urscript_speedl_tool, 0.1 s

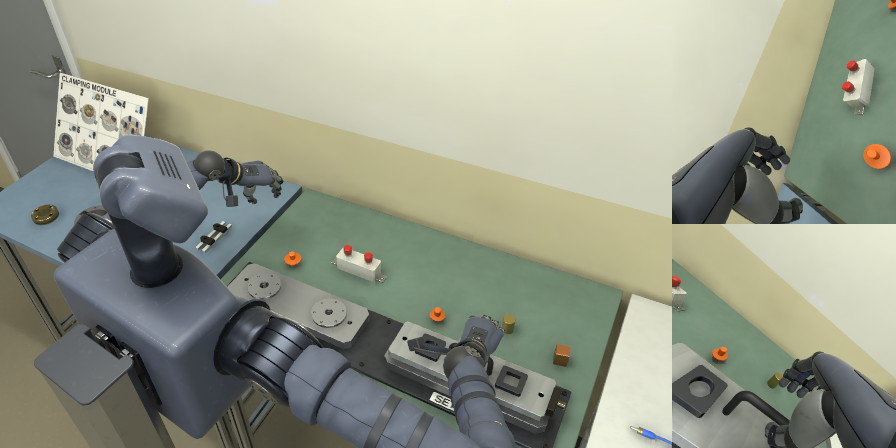R 232 1087 799, 15 94 30, 41 -34 85, 47, tips 15 17 124, 21 78 125, 4 79 125, -13 79 122, -28 81 109. L -256 1024 1267, -1 94 34, -93 12 -35, 44, tips 15 -17 125, 21 -77 126, 4 -77 126, -13 -77 122, -28 -79 109. Camera 2078, -4 67 74, 100 6 0

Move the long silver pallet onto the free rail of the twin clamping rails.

speedl(in_tool([0.001, -0.021, 0.067, -0.06, 0.00, 0.00]), a=5) # right
rq_move(151) # right
set_thumb([0.002, 0.012, 0.000]) # right
set_index([-0.003, -0.014, 0.000]) # right
set_middle([0.000, -0.013, 0.000]) # right
set_ring([0.000, -0.014, 0.000]) # right
set_little([0.000, -0.015, 0.000]) # right
speedl(in_tool([0.000, 0.000, 0.000, 0.00, 0.00, 0.00]), a=5) # left
rq_move(136) # left
set_thumb([0.000, 0.000, 0.000]) # left
set_index([0.000, 0.000, 0.000]) # left
set_middle([0.000, 0.000, 0.000]) # left
set_ring([0.000, 0.000, 0.000]) # left
set_little([0.000, 0.000, 0.000]) # left
